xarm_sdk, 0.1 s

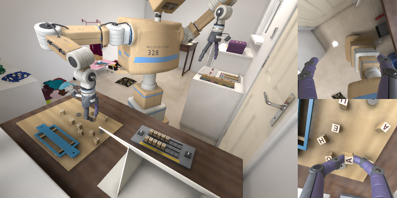R 227 -486 812, -1 0 -100, -69 73 1, 11, tips 0 -11 145, 0 16 146. L 308 201 1090, 0 0 -100, 0 -100 0, 126, tips 0 75 146, 0 -74 147. Base. Camera 802 -574 1292, -68 50 -54, 54 84 10
right.set_servo_cartesian([226.8, -486.4, 812.4, 179.6, -0.3, -136.6])
right.set_gripper_position(73)
right.move_thumb(0.0, -11.2, 144.9)
right.move_index(0.0, 16.3, 146.1)
left.set_servo_cartesian([308.3, 200.5, 1089.9, -179.9, -0.1, 0.0])
left.set_gripper_position(850)
left.move_thumb(0.0, 74.6, 146.0)
left.move_index(0.0, -74.0, 146.6)
base.move(0.0, 0.0, 0.0)

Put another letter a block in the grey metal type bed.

right.set_servo_cartesian([286.5, -451.3, 812.7, 179.6, 0.2, -138.6])
right.set_gripper_position(0)
right.move_thumb(0.0, 16.6, 128.0)
right.move_index(0.0, -26.2, 117.7)
left.set_servo_cartesian([308.4, 200.4, 1089.6, -180.0, -0.1, 0.0])
